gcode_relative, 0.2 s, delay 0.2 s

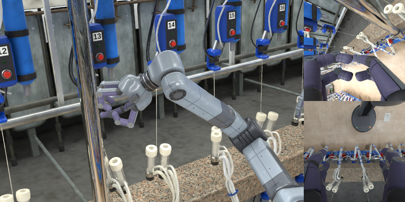R 378 -234 1538, 0 0 -100, 0 100 0, 151, tips 22 -87 176, 22 87 176, -22 87 176, -22 -87 176. L 553 598 1687, 59 56 -58, -25 -55 -79, 0, tips 0 0 176, 22 -14 130, -22 -13 130, -22 13 130. Camera -464 1014 2112, 81 -47 -34, -52 -85 -6

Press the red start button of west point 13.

T2 G91 G1 X32.7 Y-24.1 Z18.0 A5.7 B-3.1 C-3.9 S0.0
